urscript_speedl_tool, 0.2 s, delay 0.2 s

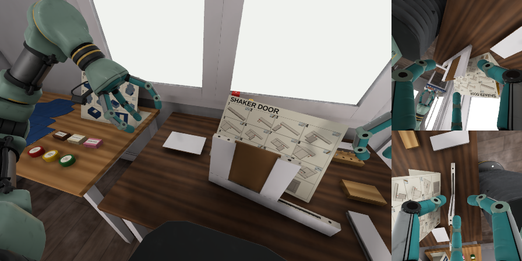R 354 210 181, 0 100 0, -84 0 -54, 45, tips 0 -31 146, 27 16 146, -26 15 146. L -144 210 329, 56 82 -16, -54 50 68, 87, tips 0 51 147, 44 -26 147, -45 -26 146. Base. Head 16 38. Camera 548, 0 62 79, 100 0 0

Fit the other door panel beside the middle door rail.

speedl(in_tool([-0.007, -0.002, 0.001, 0.00, 0.00, 0.00]), a=5) # right
rq_move(174) # right
set_thumb([0.000, 0.000, 0.000]) # right
set_index([0.000, 0.000, 0.000]) # right
set_middle([0.000, 0.000, 0.000]) # right
speedl(in_tool([-0.004, 0.028, 0.012, -0.02, -0.05, 0.15]), a=5) # left
rq_move(105) # left
set_thumb([0.000, -0.014, -0.001]) # left
set_index([-0.014, 0.007, 0.000]) # left
set_middle([0.014, 0.009, 0.000]) # left
set_base([0.000, 0.000, 0.00])
set_head([0.00, 0.00])
